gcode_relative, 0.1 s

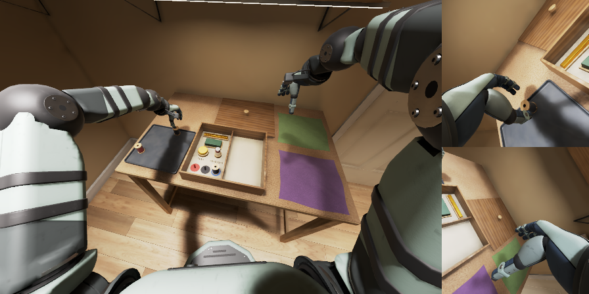R 529 -238 300, 0 0 -100, 100 0 0, 81, tips 13 -10 103, 18 89 104, 3 90 105, -11 90 102. L 669 173 110, 0 1 -100, -96 27 1, 47, tips 12 -10 104, 20 -69 105, 6 -69 105, -8 -34 55. Base. Head -3 51. Camera 130 -4 577, 63 -4 -78, -6 -100 0

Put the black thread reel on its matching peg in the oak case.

T2 G91 G1 X7.4 Y5.7 Z-9.4 A0.0 B0.0 C0.0 S47.3
